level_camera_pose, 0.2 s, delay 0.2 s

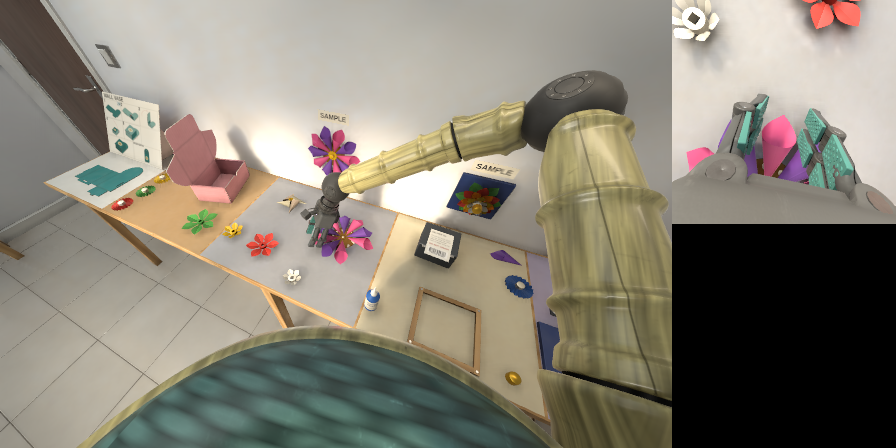R -77 638 508, -34 94 -6, -19 -1 98, 51. Base. Camera 1451, 0 75 67, 100 0 0
R481660377466594494481499598051 B500500500

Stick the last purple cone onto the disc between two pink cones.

R488645375466594495500505600054
